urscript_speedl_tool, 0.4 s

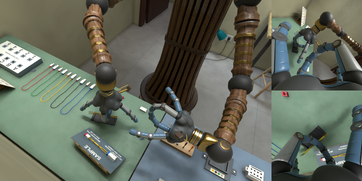R -93 729 431, -2 100 -4, -20 -4 -98, 0, tips 0 -6 161, 137 0 165, 0 8 163, -138 0 164. L 86 558 361, -83 0 56, 0 -100 -1, 8, tips 0 14 161, 116 0 177, 0 -14 161, -140 0 161. Base. Camera 1577, 4 77 63, 100 -6 0

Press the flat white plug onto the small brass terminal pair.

speedl(in_tool([0.002, -0.002, 0.059, 0.10, 0.03, 0.02]), a=5) # right
rq_move(255) # right
set_thumb([0.000, 0.000, 0.000]) # right
set_index([0.000, 0.000, 0.000]) # right
set_middle([0.000, 0.000, 0.000]) # right
set_ring([0.000, 0.000, 0.000]) # right
speedl(in_tool([-0.001, 0.000, -0.001, 0.00, 0.00, 0.00]), a=5) # left
rq_move(255) # left
set_thumb([0.000, 0.000, 0.000]) # left
set_index([0.000, 0.000, 0.000]) # left
set_middle([0.000, 0.000, 0.000]) # left
set_ring([0.000, 0.000, 0.000]) # left
set_base([0.000, 0.000, 0.000])
